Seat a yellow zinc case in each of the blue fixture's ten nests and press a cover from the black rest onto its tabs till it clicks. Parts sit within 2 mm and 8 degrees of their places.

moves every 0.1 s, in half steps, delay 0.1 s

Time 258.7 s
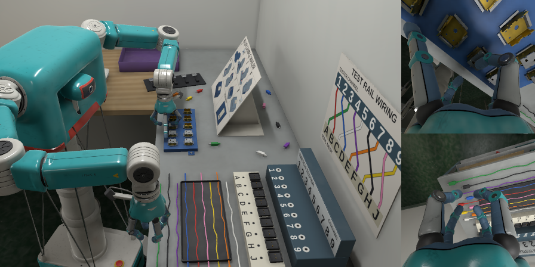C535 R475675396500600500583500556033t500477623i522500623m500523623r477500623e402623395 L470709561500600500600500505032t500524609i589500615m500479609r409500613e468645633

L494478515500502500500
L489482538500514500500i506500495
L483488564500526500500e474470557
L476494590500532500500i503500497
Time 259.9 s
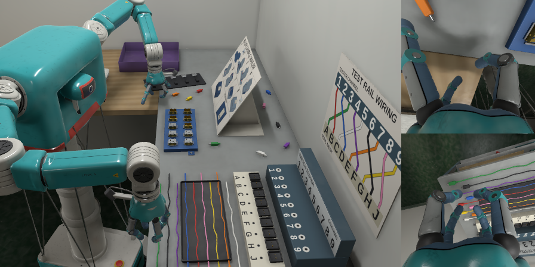C535 R475675396500600500583500556033t500477623i522500623m500523623r477500623e402623395 L454706618500600500581499441036t500525611i596500609m500475611r404500608e428617672

L469496621500542500500
L469496621502542501500
L470498620503540499500e435450490
L470500612501538498500e446464490
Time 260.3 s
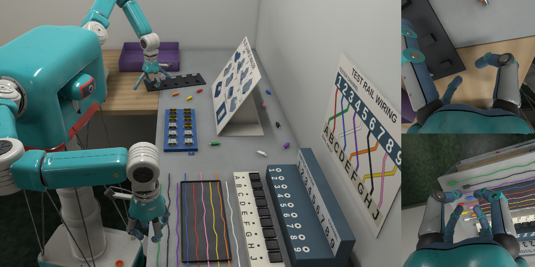C535 R475675396500600500583500556033t500477623i522500623m500523623r477500623e402623395 L446706648500600500556500417036t500525611i596500609m500475611r404500608e404598672

L473500605500536500500
L476504585500530500500
L482508563500524500500
L491512535502514501500
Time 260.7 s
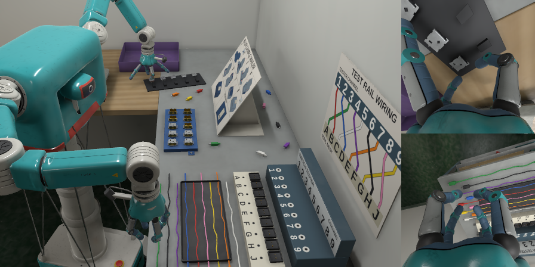C535 R475675396500600500583500556033t500477623i522500623m500523623r477500623e402623395 L441707666500600500536499407036t500525611i596500608m500475611r404500608e399594671

L497512512
L499508502500502500500
hold
hold
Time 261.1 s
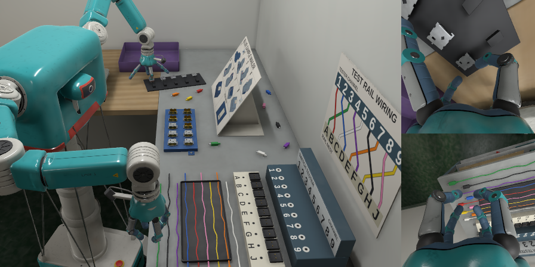C535 R475675396500600500583500556033t500477623i522500623m500523623r477500623e402623395 L441709668500600500534500406036t500525611i596500608m500475611r404500608e400595671

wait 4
L500498500
hold
hold
hold
L503500499
L507504500
L507504500
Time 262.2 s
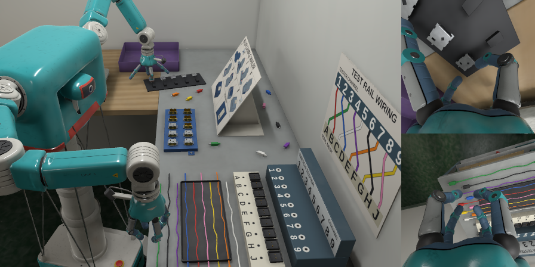C535 R475675396500600500583500556033t500477623i522500623m500523623r477500623e402623395 L441710668500600500534500406036t500525611i596500608m500475611r404500608e401596672

L506502499
L503498499
hold
hold
